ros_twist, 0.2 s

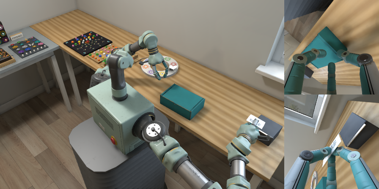R 493 -403 172, 94 22 -25, -27 6 -96, 0, tips 0 -8 146, 5 3 146, -5 3 146. L 429 177 154, 1 -42 -91, 10 90 -42, 28, tips 0 22 147, 19 -11 146, -19 -11 146. Base. Camera -368 -667 1032, 46 59 -66, 78 -63 -3

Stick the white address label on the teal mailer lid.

right_twist: {linear: {x: 0.042, y: 0.179, z: -0.012}, angular: {x: 0.28, y: 0.00, z: 0.78}}
right_gripper: {position: 0.009}
right_thumb: {thumb_x: 0.000, thumb_y: 0.000, thumb_z: 0.000}
right_index: {index_x: 0.000, index_y: 0.000, index_z: 0.000}
right_middle: {middle_x: 0.000, middle_y: 0.000, middle_z: 0.000}
left_twist: {linear: {x: 0.025, y: -0.078, z: -0.022}, angular: {x: 0.01, y: -0.25, z: -0.34}}
left_gripper: {position: 0.028}
left_thumb: {thumb_x: 0.000, thumb_y: 0.000, thumb_z: 0.000}
left_index: {index_x: 0.000, index_y: 0.000, index_z: 0.000}
left_middle: {middle_x: 0.000, middle_y: 0.000, middle_z: 0.000}
cmd_vel: {linear: {x: 0.000, y: 0.000}, angular: {z: 0.00}}
